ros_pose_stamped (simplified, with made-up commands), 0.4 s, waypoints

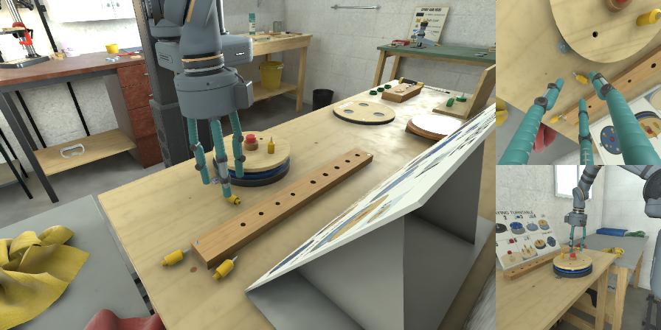R 558 -251 917, 10 2 -99, -5 100 2, 62. Base. Camera 911 -472 1213, -66 52 -54, 63 77 -3
pose: {position: {x: 0.5578, y: -0.2514, z: 0.9172}, orientation: {x: -0.026, y: 0.998, z: 0.010, w: 0.050}}
gripper: {position: 0.0622}
base: {forward: 0.0000, left: 0.0000, turn_left: 0.000}

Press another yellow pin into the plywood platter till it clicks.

pose: {position: {x: 0.5579, y: -0.2503, z: 0.9135}, orientation: {x: -0.022, y: 0.998, z: 0.011, w: 0.051}}
gripper: {position: 0.0342}
base: {forward: 0.0000, left: 0.0001, turn_left: 0.000}
